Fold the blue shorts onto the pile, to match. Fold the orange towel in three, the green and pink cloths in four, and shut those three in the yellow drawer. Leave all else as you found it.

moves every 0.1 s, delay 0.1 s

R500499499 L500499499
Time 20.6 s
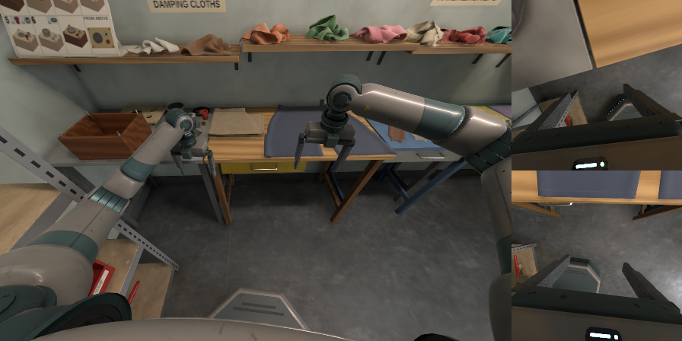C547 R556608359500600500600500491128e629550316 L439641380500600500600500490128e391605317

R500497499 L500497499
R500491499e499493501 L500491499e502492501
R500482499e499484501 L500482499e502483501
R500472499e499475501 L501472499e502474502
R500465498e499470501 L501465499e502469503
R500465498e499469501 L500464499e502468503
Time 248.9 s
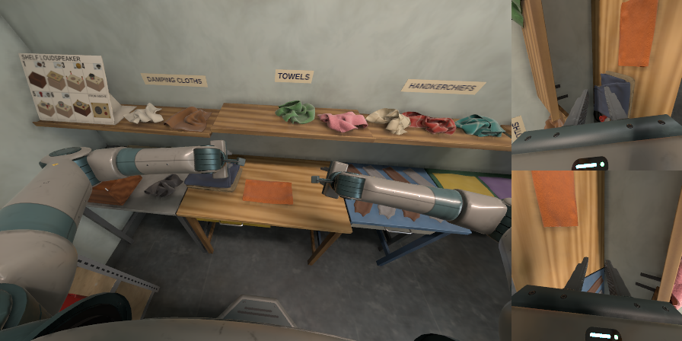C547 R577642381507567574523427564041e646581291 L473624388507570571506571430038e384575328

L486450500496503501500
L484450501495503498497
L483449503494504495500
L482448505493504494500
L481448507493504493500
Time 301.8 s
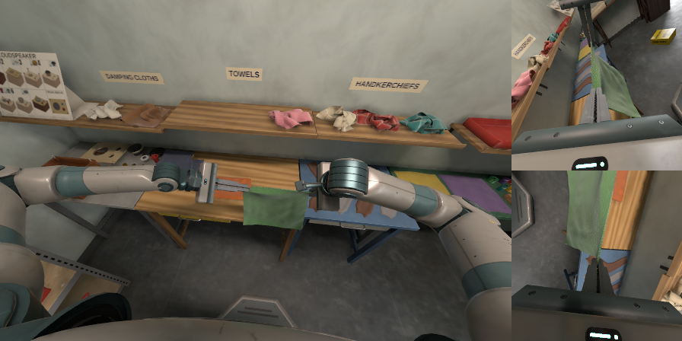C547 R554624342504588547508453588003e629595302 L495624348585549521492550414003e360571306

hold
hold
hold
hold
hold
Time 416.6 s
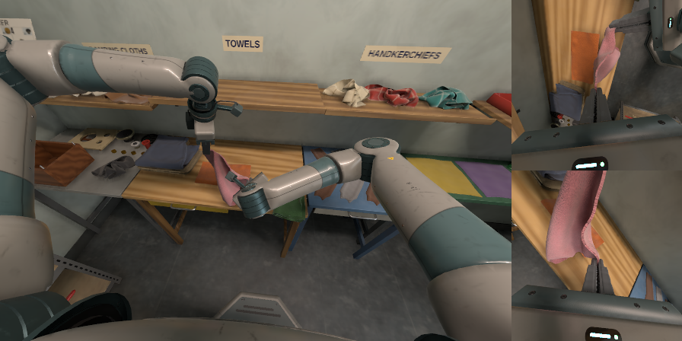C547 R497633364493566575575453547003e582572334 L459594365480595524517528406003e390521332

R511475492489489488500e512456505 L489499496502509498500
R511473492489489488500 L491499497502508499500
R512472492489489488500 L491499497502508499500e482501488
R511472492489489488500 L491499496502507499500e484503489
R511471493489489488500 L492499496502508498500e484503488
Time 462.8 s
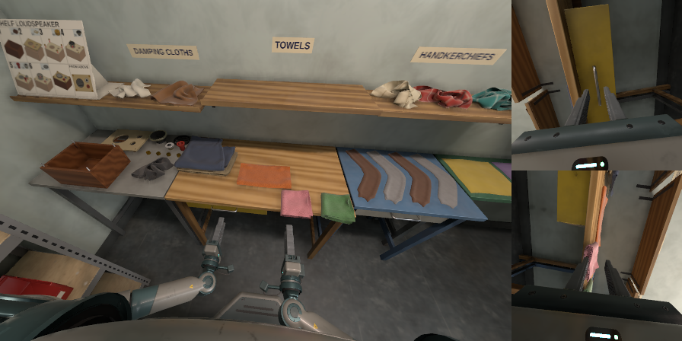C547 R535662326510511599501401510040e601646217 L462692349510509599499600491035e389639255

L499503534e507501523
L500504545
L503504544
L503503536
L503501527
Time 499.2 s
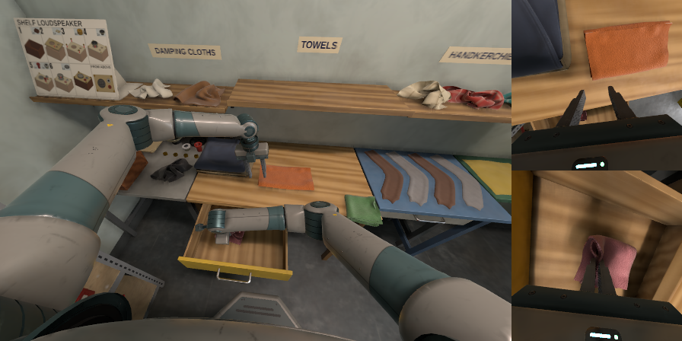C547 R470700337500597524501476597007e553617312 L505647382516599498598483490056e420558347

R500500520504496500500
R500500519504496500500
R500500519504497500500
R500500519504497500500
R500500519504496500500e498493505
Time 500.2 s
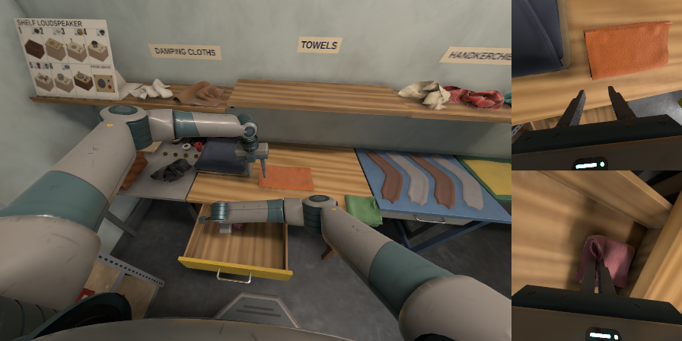C547 R469700351498595532493468595007e552613315 L505647382516599498598483490056e420558347

hold
R500500500
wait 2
R501497496501500500517
R501494494501500500526
R501493492
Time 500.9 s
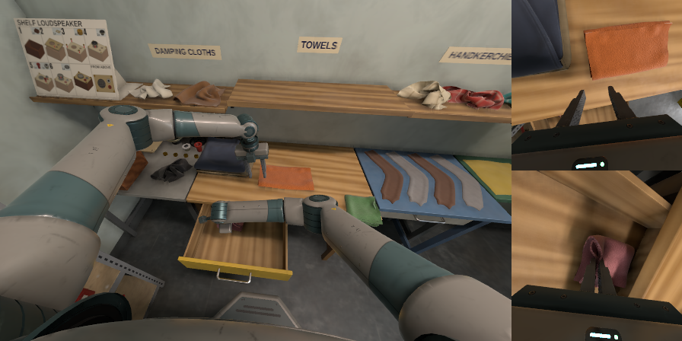C547 R469699351498595532493468594022e552613315 L505647382516599498598483490056e420558347

R501493492500500500509
R501494492
R500495492
R500495489
R501494485500500500504
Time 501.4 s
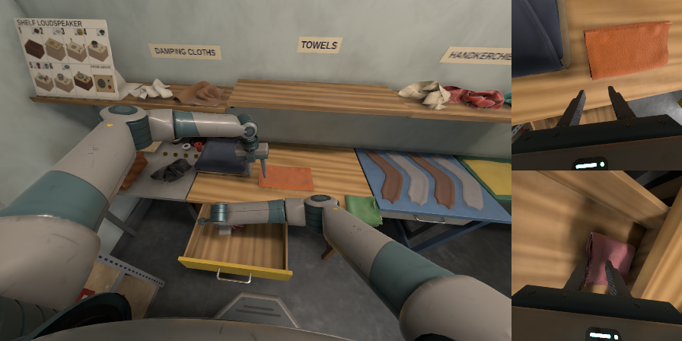C547 R469697348498595532493468594042e553613316 L505647382516599498598483490056e420558347

R502492481
R504490479
R506484480503501501500
R510476482505503501504
R514466484507504500500
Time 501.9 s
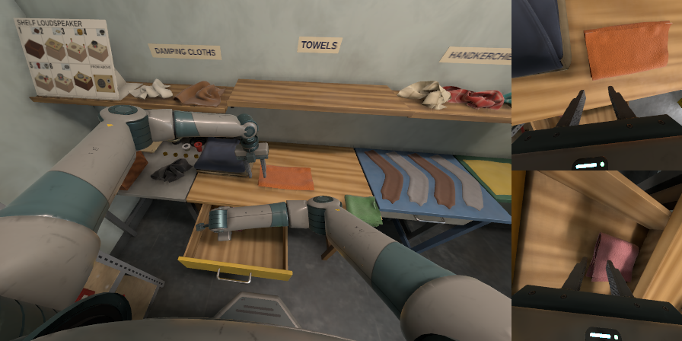C547 R471693341498594534494466594050e555614315 L505647382516599498598483490056e420558347

R517459487507504500500e515490508
R514467491505503500500
R510480495503502500500
R504492497
hold
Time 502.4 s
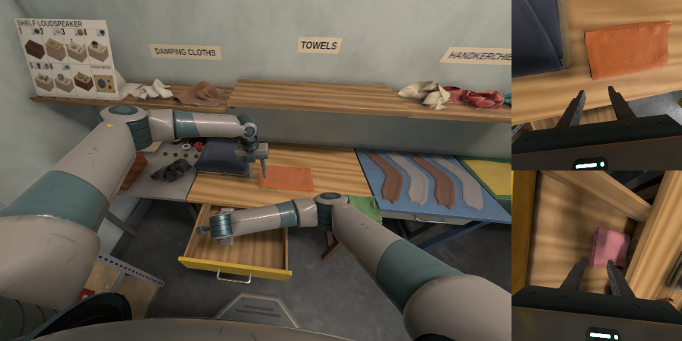C547 R475682337498591540498460591050e560612317 L505647382516599498598483490056e420558347

hold
hold
R516486498504502499500
R531473496509503499500
R544463495513505499500
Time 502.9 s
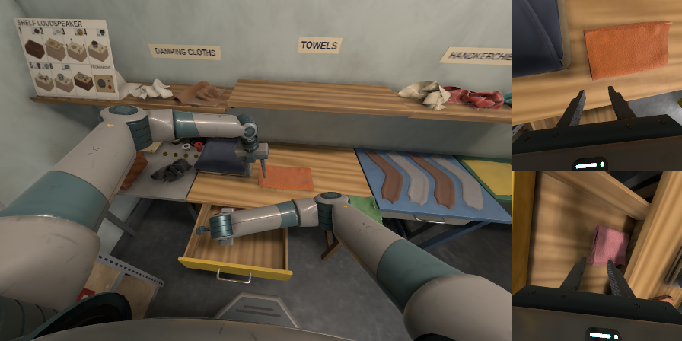C547 R479679337500590544499456590050e563611317 L505647382517599498598483490056e420558347

R549461494514505500500
R551463494514506500500
R552466494514506499500e535492502
R553472494514506499500e534493500
R553478494515506499500e534495498
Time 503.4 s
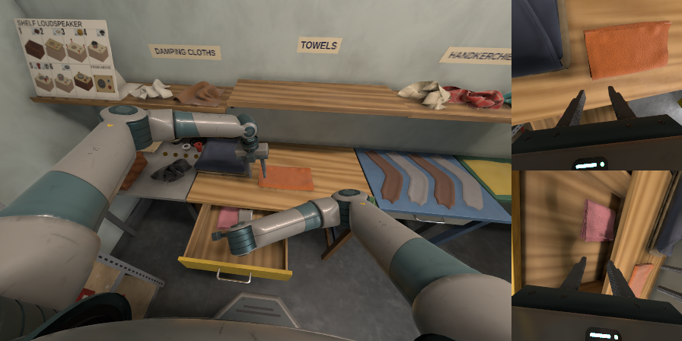C547 R496666335503581558504442581050e574609318 L505647382516599498598483490056e420558347

R555486494514504499500e538496495
R555490494513503499500e542496492
R557493493511501498500e545493491
R557495493511501498500e547493488
R558496493511500498500e549491487
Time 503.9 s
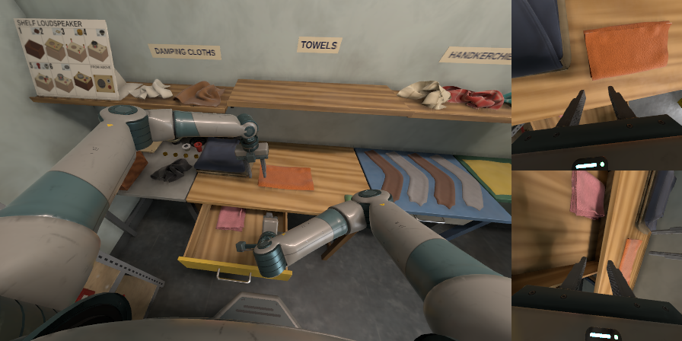C547 R520661333507569573507427568050e593607315 L505647382516599498598483490056e419558347

R558496493511500499500e550491484
R559496493511500499500e555494476
R559497493510501499500e563503460
R559498492510501499500e569509443
R560498492511501499500e572510431
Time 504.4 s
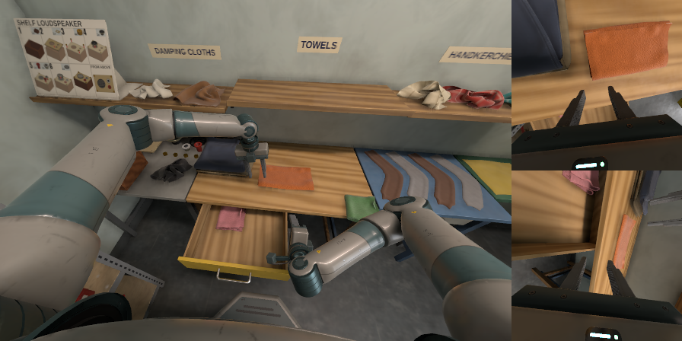C547 R541660331507559581506419558050e610605308 L505647382516599498598484490056e419558347

R560497492512500498500e571507423
R560497493512500498500e566498426
R559497493512499498500e558486437
R559498493511500498500e550476450
R557499493510500498500e543472459
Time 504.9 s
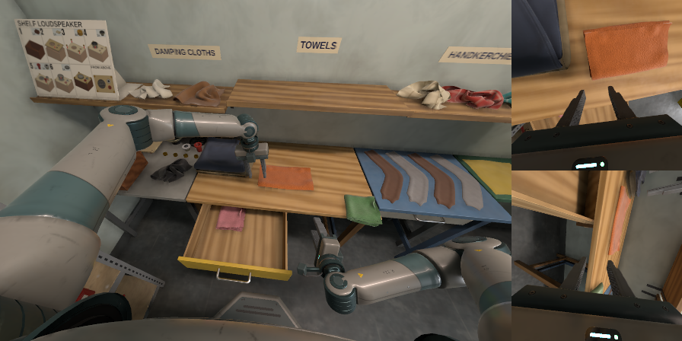C547 R564659328509546588505411545050e637607281 L505647382516599499598484490056e419558347

R557501493508502499500e537471463
R556502493507502499500e532472466
R556503493507503499503e528473468
R556505493507503499500e524475470
R556507493506503499500e521476472
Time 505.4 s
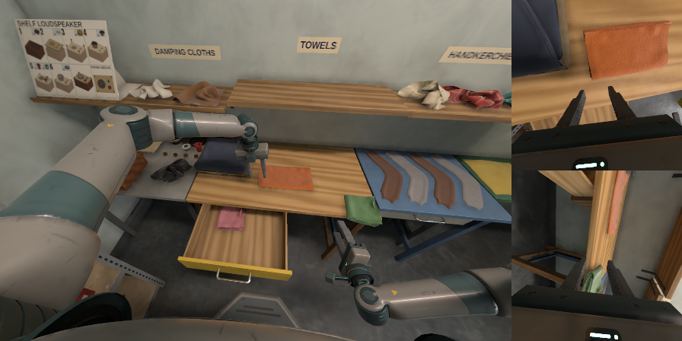C547 R587660326512535593504407535053e652596266 L505647382516599498598484490056e419559347

R556508493506503499500
R556508493506503499500
R555509493506504499500
R552509493506503499500
R538507495504503499500e505493490
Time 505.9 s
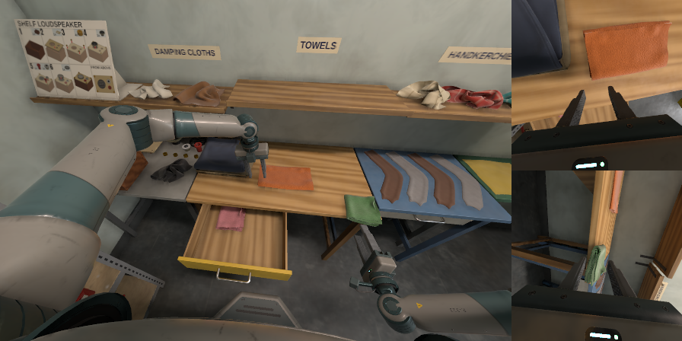C547 R611664324516526595505404526053e660587253 L505647382516599498598484490056e419559347

hold
hold
hold
hold
hold
hold
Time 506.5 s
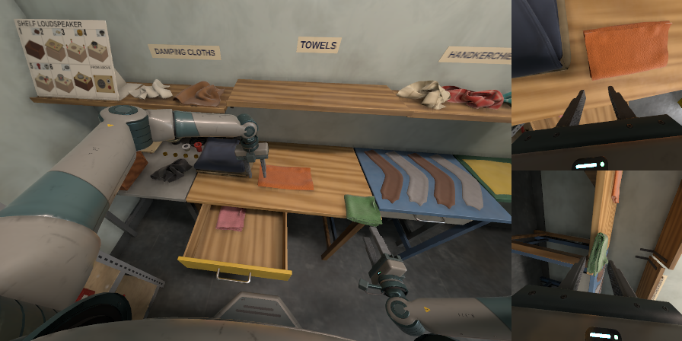C547 R617665323518525595505403524053e660585252 L505647382516599498598484490056e419558347

hold
R498499499
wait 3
R503503508501499500500
R507508517
R509511525
R509510527500499500500
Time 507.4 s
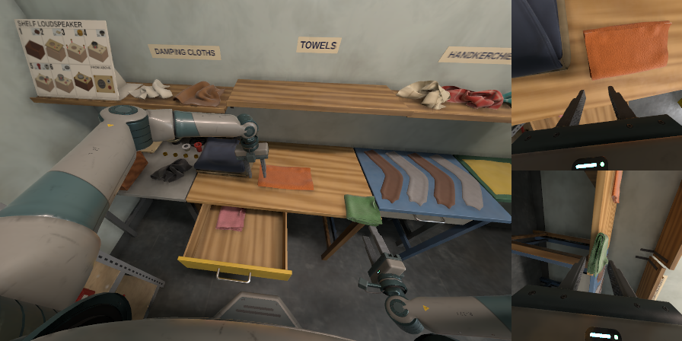C547 R618667326517524596504403523053e660586253 L505647382516599499598484490056e419558347

R507506527
R507502527e498497513
R505500527
R505499527
R503499523
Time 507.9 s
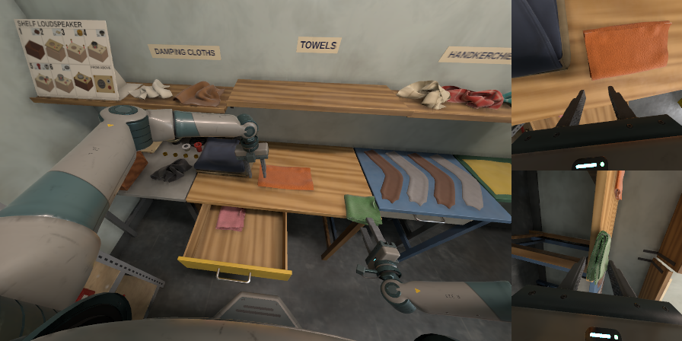C547 R621669336517524596504403523053e659586257 L505647382516599498598484490056e419558347

R502499518
R501497510
R500494505500500500496
R499492501
R499492499500500500491
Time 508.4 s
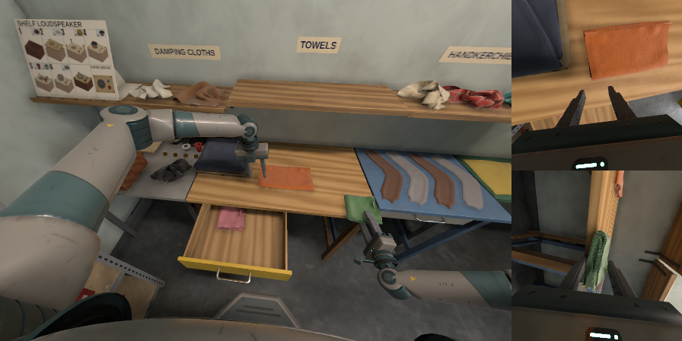C547 R622669343517524596504403524053e659586259 L505647382516599498598484490056e419558347

hold
R499497498500500499483
hold
R499500498500500500490
R499501498500499500490
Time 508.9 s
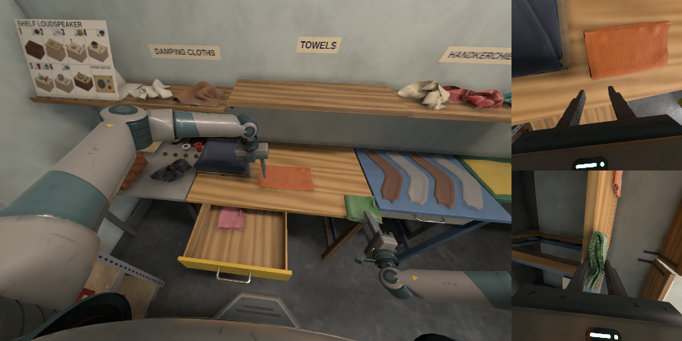C547 R622667343517524596504403524036e659584258 L505647382516599498598484490056e419558347

R499501498500499500495
R499502498
R499502498500500500494
hold
R499501499
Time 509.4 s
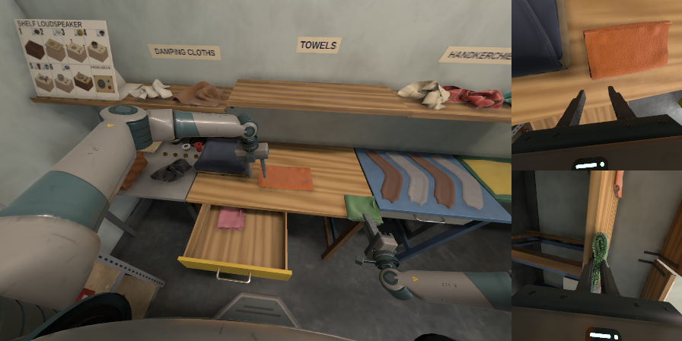C547 R622669342516524596504403524016e659585258 L505647382516599498598484490056e419558347

hold
R499500499500500500492
R499499499500500500492
R499499499500500500495
R499499499500500500495
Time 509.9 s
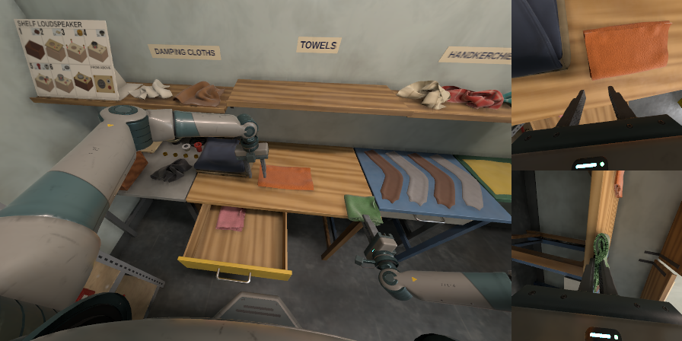C547 R622669342516524596504403524011e659585258 L505647382516599498598484490056e419558347

R499499499500500500495
R499499499500500500495
R499499499500500500495
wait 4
R498493498497500500500
R498487498494499500500
R498481498492499501500
R499479499491499501500e512471491
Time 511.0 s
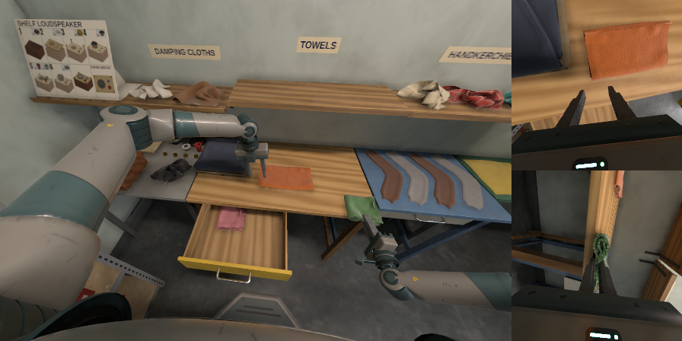C547 R621668342516526595504404526009e660584258 L505647382516599498598484490056e419558347

R498477499491499502500e511471491
R498476499490499502500
R497474500488498502500
R496472501486498502500
R495470502484497502500
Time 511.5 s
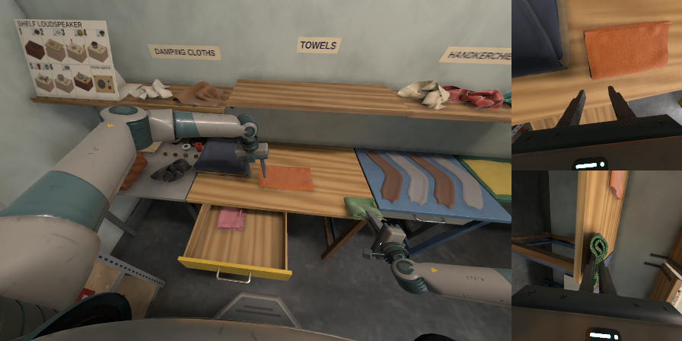C547 R621660342514539591506408538009e664573253 L505647382516599498598484490056e419559347

R493468503483497502500
R492467504483497502500
R490469504483497502500
R487473503484497503500
R485477503484497503500
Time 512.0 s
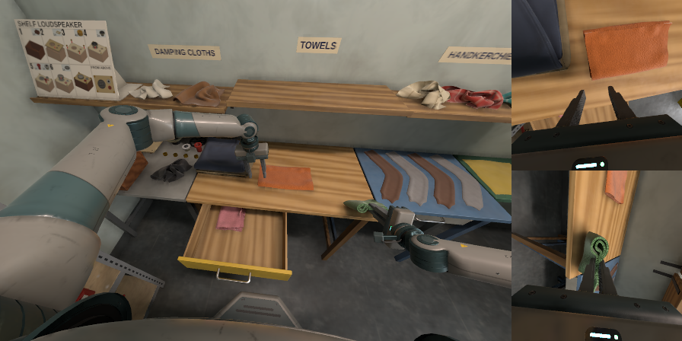C547 R620648344510558581506419558009e668560246 L505647382516599498598484490056e419559347

R478483502484498502500
R471487502485498502500
R458491502486498501500e492492546
R448492502486498501500
R438493503486498501500
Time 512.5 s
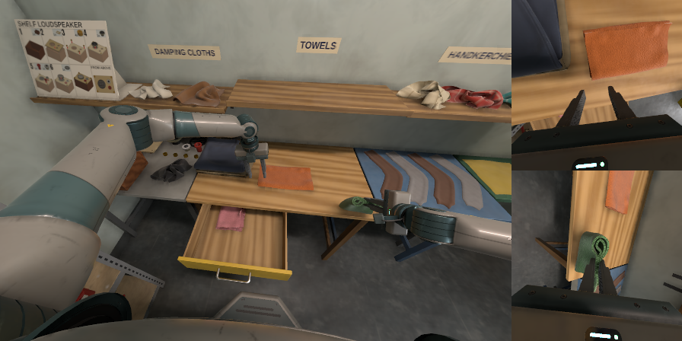C547 R611641345506573568507432573009e667555252 L505647382516599499598484490056e419559347

R432494503486499501500
R430496503486499501500
R430497502487499500500e461495582
R433498501490498500500e457498575
R435499499493498500500e455502568
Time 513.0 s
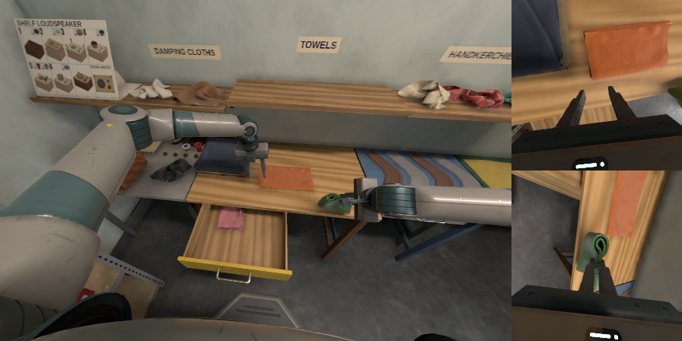C547 R585639347504584554506446584009e657554281 L505647382516599498598484490056e419558347

R436500497495499500500e455506562
R436501494e449509560
R435501492497499500500e445511557
R434502491497499500500e444513553
R436502490497499501500e442513547
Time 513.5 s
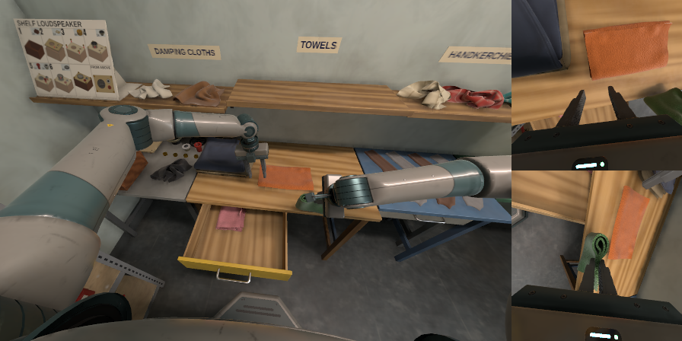C547 R560639346503587548505452587009e639556306 L505647382516599498598484490056e419558347

R438503489497499501500e441514542
R442504488497499501500e443512537
R446505489
R452505490497499500500
R457506491
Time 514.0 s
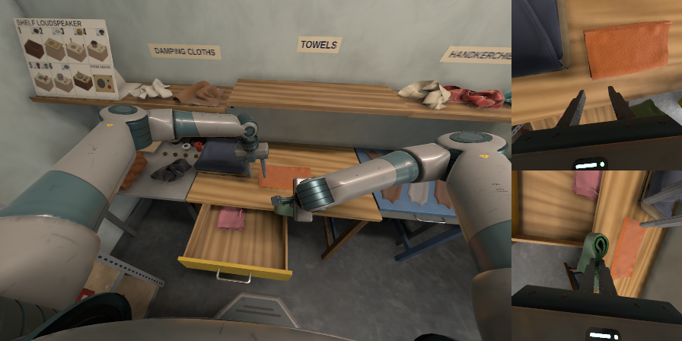C547 R536641342502589546504454589009e616561323 L505646382516599498598484490056e419558347

R462508492
R467512493
R471516493500500500500
R473521494501500500500
R476525494
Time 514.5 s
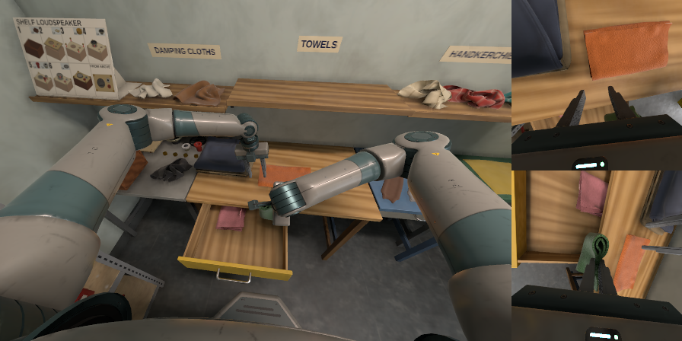C547 R521644339502590544504456590009e600567330 L505646382516599498598484490056e419558347

R479528495502500501500
R484529496
R489529496e487522496
R494528498501499500500e491519495
R497528499502499500500e494517495
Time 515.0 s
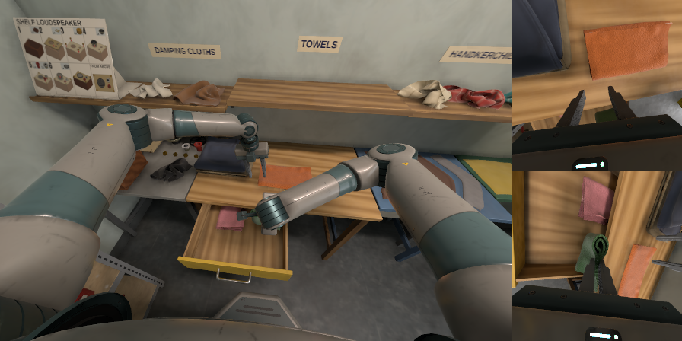C547 R514656338502589546505454589009e591577330 L505646382516599498598484490056e419558347

R500529501e497517494
R501529503502500500500e498517494
R501529505502500500500e499517494
R501528505e499517493
R501520504e499512495
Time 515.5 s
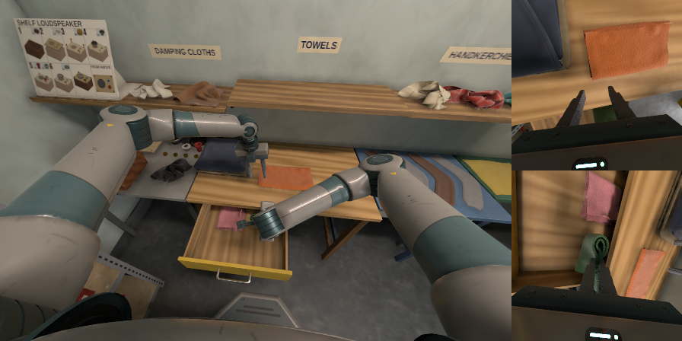C547 R513668339502587548504452587009e589584328 L505647382516599498598484490056e419558347

Re500506497
hold
R500500499
hold
R500499499501500500500
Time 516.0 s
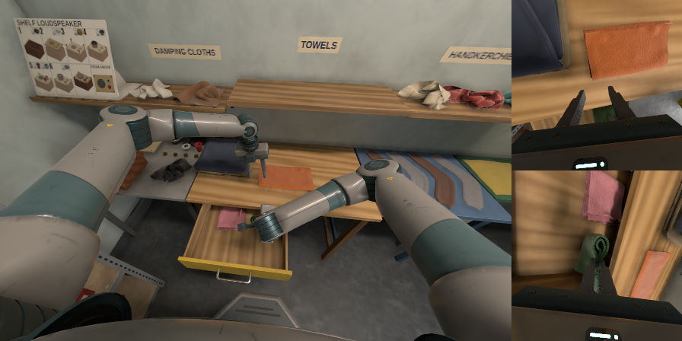C547 R513673340502587549504451587009e589587327 L505647382516599498598484490056e419558347

hold
hold
hold
hold
hold
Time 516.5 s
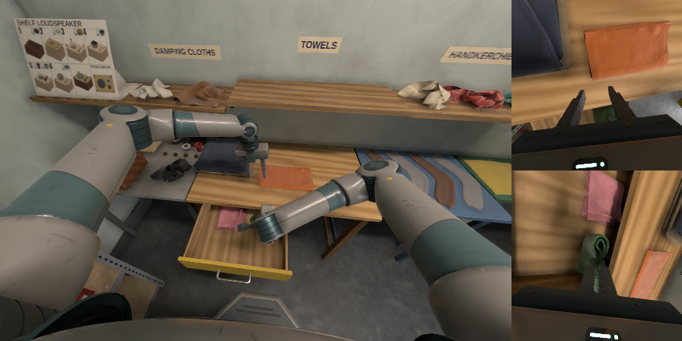C547 R513673340502587550504450587009e589588327 L505647382516599498598484490056e419558347

hold
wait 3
R500500498
R498505494498500500500
R496511490497500500500
R495515486496500500500
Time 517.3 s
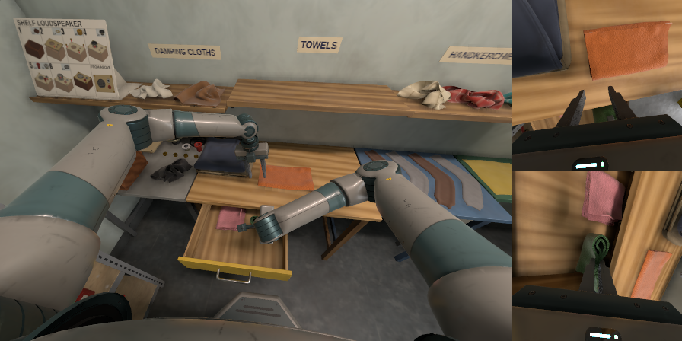C547 R512674339502587549504451587009e588589327 L505647382516599498598484490056e419558347

R494516483495500500500
R494515481495500500500
R494514481494500500500
R495513480493500500500
R495512480493500501500e496506498
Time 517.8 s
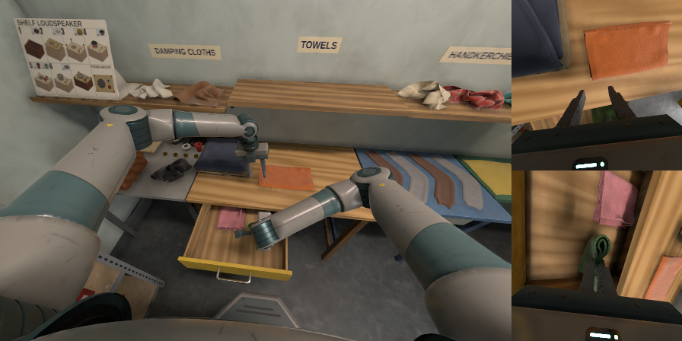C547 R510680333502590544504456590009e586593326 L505647382516599498598484490056e419558347

R495511480493499501500
R495511480492499501500
R495511480492500500500
R495512480492500500500
R496513480493500500500
